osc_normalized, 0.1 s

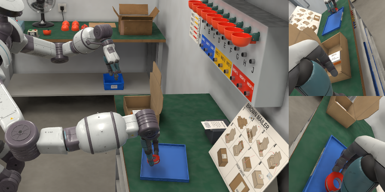R 795 -495 66, 19 -3 -98, 23 97 1, 43, tips 22 20 153, 30 83 155, 6 84 154. L 674 170 173, 15 6 -99, -36 93 0, 27, tips 21 -25 153, 22 -91 155, 8 -54 93. Base. Camera 543 -1820 952, 14 90 -41, 99 -14 4

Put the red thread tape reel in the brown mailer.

[-0.002, 0.122, 0.037, -0.003, -0.005, 0.010, 0.55, -0.004, -0.008, 0.004, -0.005, -0.006, 0.003, -0.001, -0.007, -0.002, 0.000, 0.000, 0.000, 0.000, 0.000, 0.000, 0.53, 0.000, 0.000, 0.000, 0.000, 0.000, 0.000, 0.000, 0.000, 0.000, 0.000, 0.000, 0.000]
